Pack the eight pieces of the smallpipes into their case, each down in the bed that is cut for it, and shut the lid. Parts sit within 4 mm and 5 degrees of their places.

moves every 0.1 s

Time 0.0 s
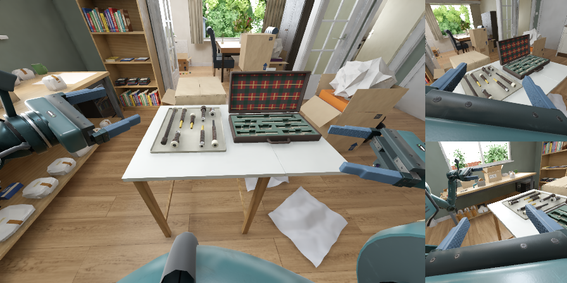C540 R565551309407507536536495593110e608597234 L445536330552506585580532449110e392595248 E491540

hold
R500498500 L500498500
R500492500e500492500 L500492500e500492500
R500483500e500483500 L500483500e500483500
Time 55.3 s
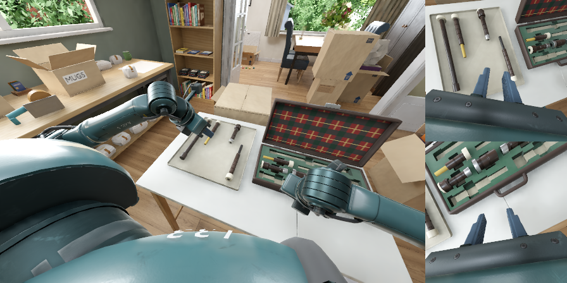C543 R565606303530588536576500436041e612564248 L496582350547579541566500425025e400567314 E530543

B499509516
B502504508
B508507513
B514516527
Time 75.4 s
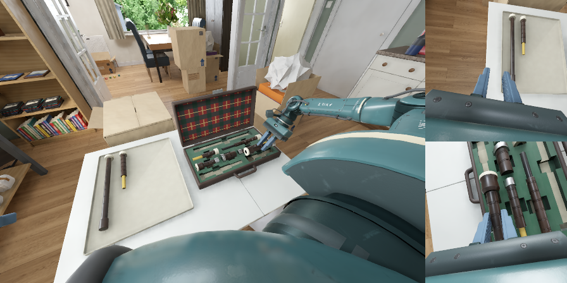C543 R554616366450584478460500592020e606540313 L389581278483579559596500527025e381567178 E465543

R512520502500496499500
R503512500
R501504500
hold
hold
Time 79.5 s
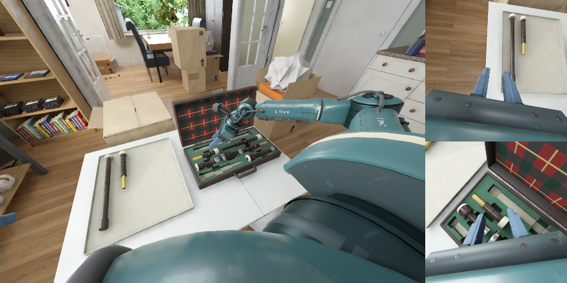C543 R496609368447583514525500597043e592547327 L389581278483579559596500527025e381567178 E465543

R447497498500519501500
R448498498500518500500
R448498498500518500500
R447498498500519501500
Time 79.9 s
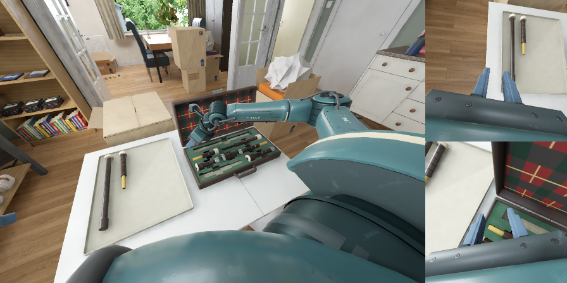C543 R476608367451583527547500588043e573552337 L389581278483579559596500527025e381567178 E465543

R448498498500519501500
R448498498501519500500
R448497499501519500500e437507507
R448497499501518500500e435503502
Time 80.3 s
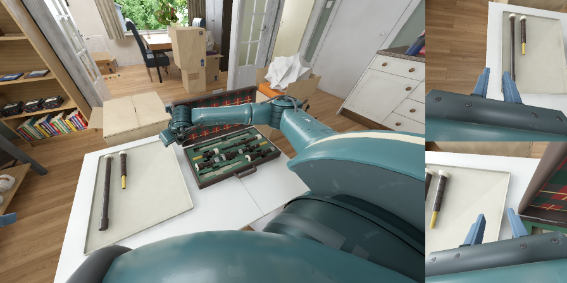C543 R451607366461582541572500569043e548557342 L389581278483579559596500527025e381567178 E465543

R450498500501518500500e435503496
R452498500501518501500e437502491
R457498501501516501500
R467498501501512500500
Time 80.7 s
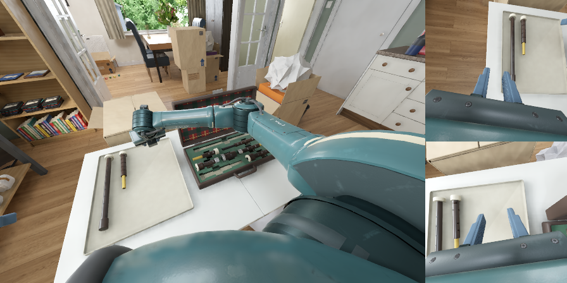C543 R433606365471582549586500551043e521558339 L389582278483579559596500527025e381567178 E465543

R479498501500508500500
R490499501500504500500
hold
hold
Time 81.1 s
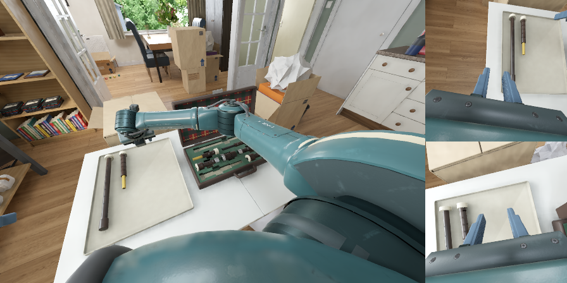C543 R425605366476582552591499542043e513557336 L389581278483579559596500527025e381567178 E465543

hold
B500501500
B499507500
B499514500
B498522500
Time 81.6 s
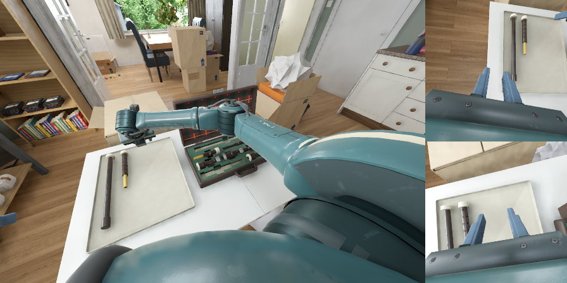C543 R425605366476582552591500542043e512557335 L389581278483579559596500527025e380567177 E465543

B498527500
B498531499
B498533499
B497533500
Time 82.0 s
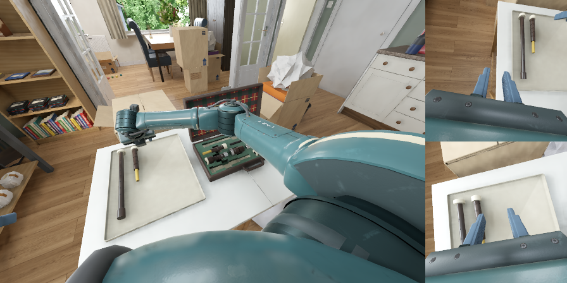C543 R425605366476582552591499542043e513557336 L389581278483579559596500527025e381567178 E465543

B497531500
B498528500
B499523499
B499516500
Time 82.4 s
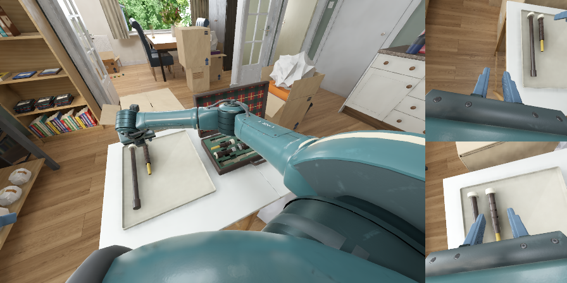C543 R425605366476582552591499542043e513557336 L389582278483579559596500527025e381567178 E465543

B499509500
R501500500
hold
hold
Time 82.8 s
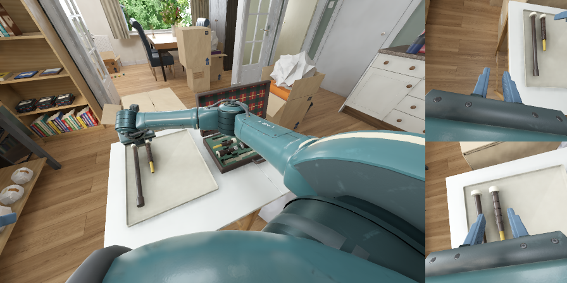C543 R425605366476582552591499542043e513557336 L389581278483579559596500527025e381567178 E465543

hold
hold
R499507501
R499515501
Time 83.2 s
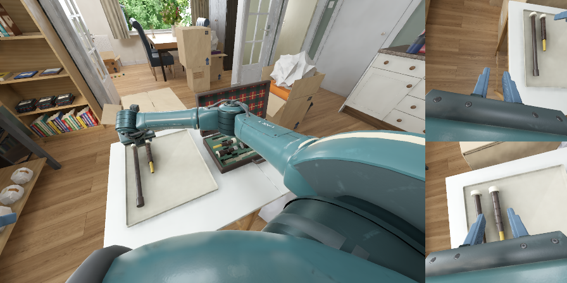C543 R425606366476582552591499542043e513558336 L389581278483579559596500527025e381567178 E465543

R498525501500501500500
R496530503
R496534505500501501500
R495533507500501501500
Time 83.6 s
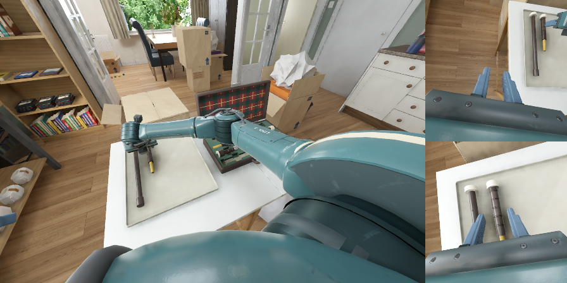C543 R423618367477582553591500541043e511563333 L389581278483579559596500527025e381567178 E465543

R495529508
R495523509
R497517509
R498512506
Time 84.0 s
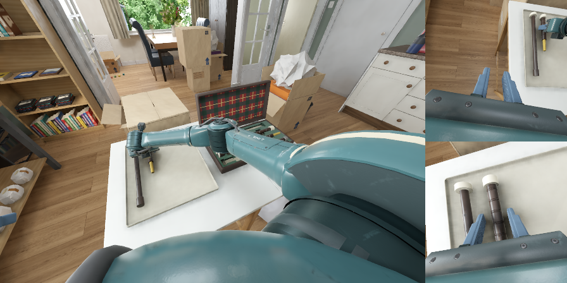C543 R422628370477582553591500541043e507567329 L389581278483579559596500527025e381567178 E465543

R499506503
hold
hold
hold
R500500501
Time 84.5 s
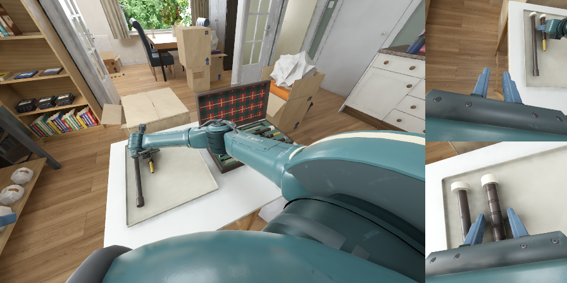C543 R421631371477582553591500541043e506568328 L389581278483579559596500527025e381567178 E465543

R500500500500500500471
hold
R500500500
hold
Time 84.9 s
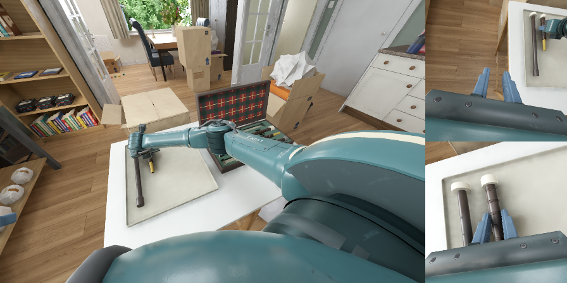C543 R421631372477582553591500541022e506568328 L389581278483579559596500527025e381567178 E465543

hold
hold
R500495500
R500486500500500500504
R501473501500499500500
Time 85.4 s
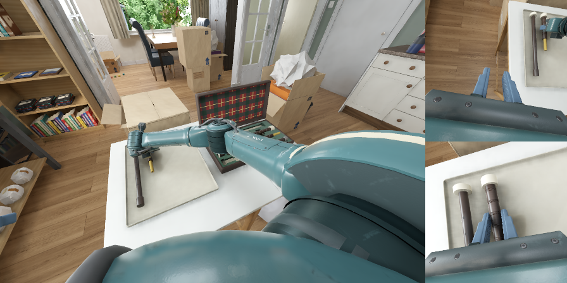C543 R421628372477582553591500541021e507567329 L389581278483579559596500527025e381567178 E465543

R503461501500496500500
R508460503500491500500
R515470503499485499500
R521482504499482499500
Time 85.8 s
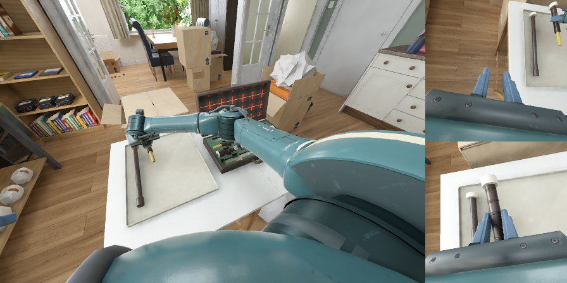C543 R425613372470582549585500552021e515560336 L389581278483579559596500527025e381567178 E465543

R524490504499481500500
R527496502499481500500
R532499501500481500500
R536500501500481500500
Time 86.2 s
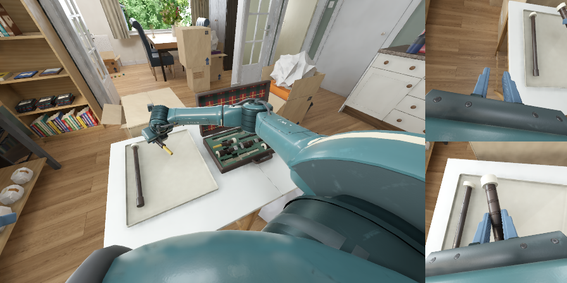C543 R436610374458582539568500574021e533559341 L389581278483579559596500527025e381567178 E465543

R541500500499481500500
R545500499499481499500
R548500498499481499500
R551501497499481500500
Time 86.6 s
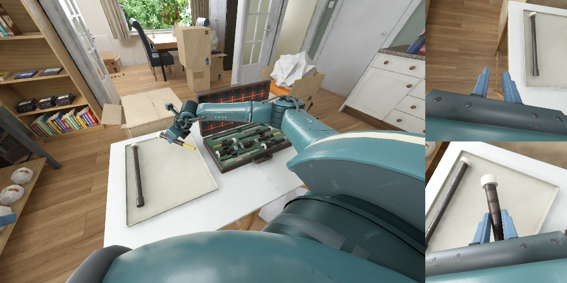C543 R455610373450583525544500590021e555557342 L389581278483579559596500527025e381567178 E465543

R554501496500481500500
R554500495500481499500
R555500494499481499500
R555500493499481499500
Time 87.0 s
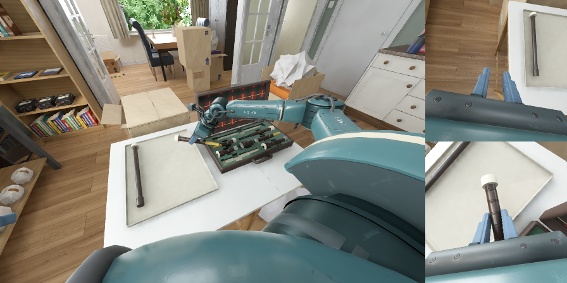C543 R478610371445583510517500598021e576553336 L389581278483579559596500527025e381567178 E465543

R556501492500481499500
R555501491500482499500
R555501490499481499500
R554501489499481500500
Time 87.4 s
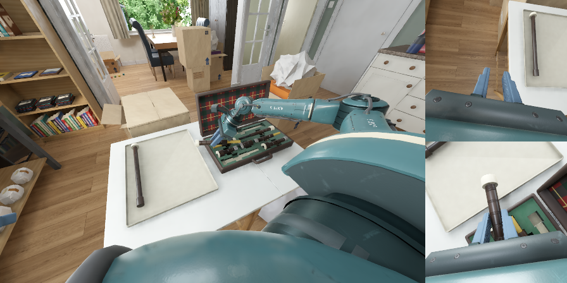C543 R502610368446584495490500599021e591549327 L389581278483579559596500527025e381567178 E465543

R552502488500481500500
R548508488500482499500
R541518488500483499500
R530523491500487499500
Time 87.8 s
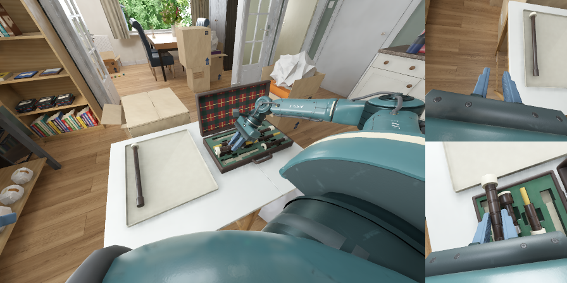C543 R522614363449584481464499593021e599545321 L389581278483579559596500527025e381567178 E465543

R517523495500493499500
R507516498500497499500
hold
R500501500500500500500
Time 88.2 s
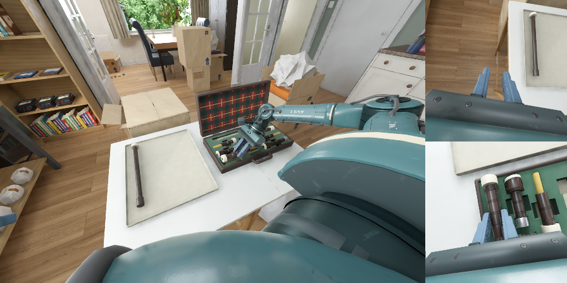C543 R526621361451584477458500591021e599546321 L389581278483579559596500527025e381567178 E465543

R500500500
hold
R501501500
R501503500
R501504499500500501500
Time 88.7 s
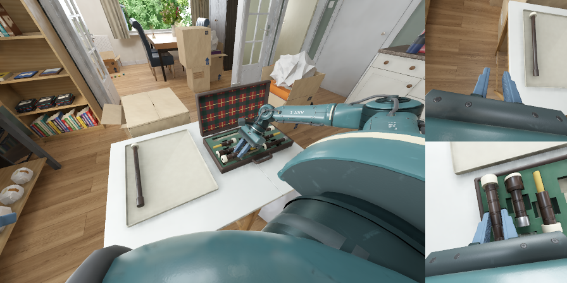C543 R527622361451584477458500591021e599547321 L389581278483579559596500527025e381567178 E465543

R500505499
R500505500
R500505500
R500505500
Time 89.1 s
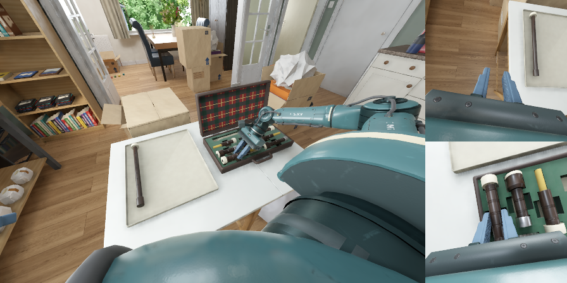C543 R527624361450584477458500591021e599547321 L389581278483579559596500527025e381567178 E465543

R500505500
R500505500
R500505500
R500504500
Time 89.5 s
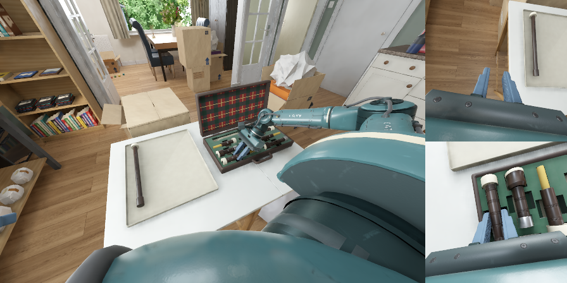C543 R527626361450584477458500591021e598548321 L389581278483579559596500527025e381567178 E465543

hold
hold
hold
R500500500500500500514
R500500500500500500505
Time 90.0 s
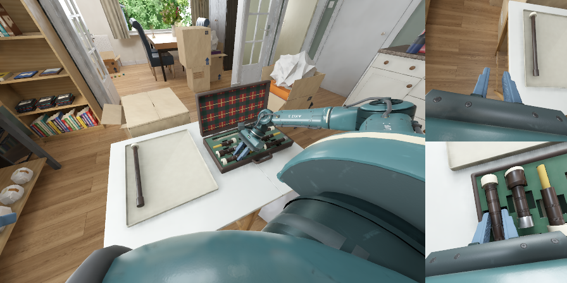C543 R527626361450584477458500591027e598548321 L389581278483579559596500527025e381567178 E465543

hold
hold
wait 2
R500491500
R498480500499501500514
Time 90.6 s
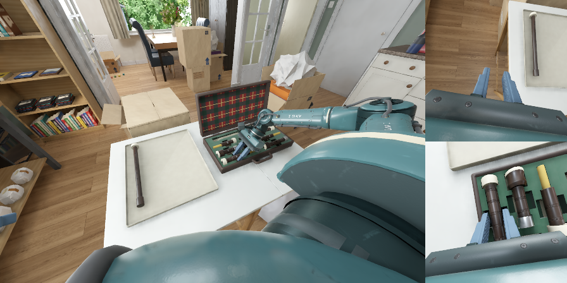C543 R527625361450584477458500591026e598548321 L389581278483579559596500527025e381567178 E465543

R490468501500505500500
R480463501500509500500
R469471502500514500500
R462484502499518501500
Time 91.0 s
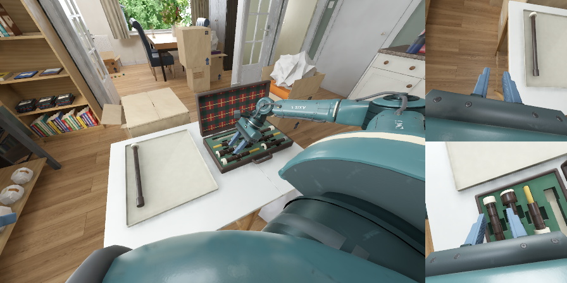C543 R519612362448584484470500595040e600545320 L389581278483579559596500527025e381567178 E465543

R457493503499519501500e489504511
R455496503500520501500e485504514
R453496503500520501500
R453497502500520500500
